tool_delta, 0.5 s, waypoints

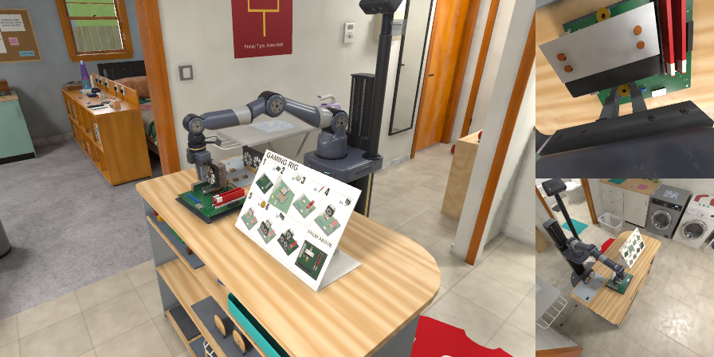R -274 555 1230, 4 100 2, 65 -1 -76, 21. Base. Camera 666, -1 42 91, 100 2 0

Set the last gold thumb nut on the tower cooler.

R499498538500500500495 B500500500
